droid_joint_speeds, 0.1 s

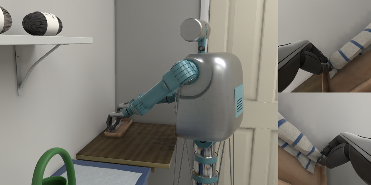R joints 49 9 -30 43 9 -25 9, 716 -208 53, 39 -10 -92, 90 24 36, 0, tips 16 36 124, 20 51 125, 4 47 125. L joints 56 -3 -77 53 -11 -73 94, 619 35 51, 34 14 -93, -86 -34 -37, 0, tips 14 -36 125, 20 -50 125, 5 -47 125. Torso joints 358. Base. Camera -454 1458 600, 51 -84 -18, -85 -52 1

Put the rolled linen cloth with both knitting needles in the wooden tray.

[-0.51, -0.19, 0.75, 0.04, -0.97, 1.02, 0.31, 1.00, 0.000, 0.000, 0.000, 0.000, 0.000, 0.000, 0.000, 0.000, 0.000, -0.18, -0.18, -0.45, -0.34, -0.63, -0.09, 0.78, 1.00, 0.000, 0.000, 0.000, 0.000, 0.000, 0.000, 0.000, 0.000, 0.000, -0.004, 0.000, 0.000, 0.00]
